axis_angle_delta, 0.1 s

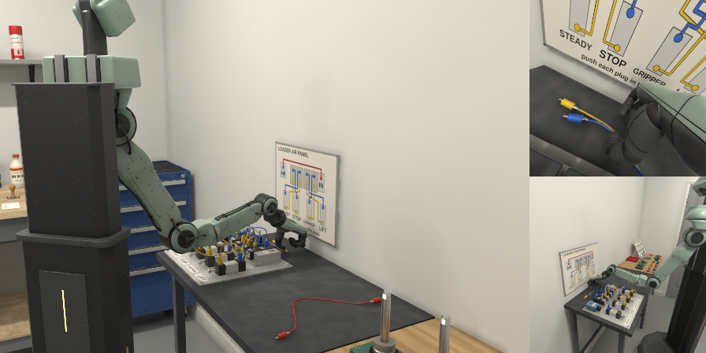R 638 -398 5, 21 9 -97, 66 -75 8, 22, tips 22 27 129, 22 85 131, 8 53 89, -13 48 79. Base. Camera -1187 -768 651, 95 24 -19, 25 -97 0

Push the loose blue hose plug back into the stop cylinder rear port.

position: 0.2 0.5 1.1; rotation: 0.73 -0.42 -0.53 1.9; gripper: 2.3; thumb: 0.0 0.0 0.0; index: -0.1 0.0 0.0; middle: 0.0 0.0 0.0; ring: 0.0 0.0 0.0
base: 0.0 0.0 0.0
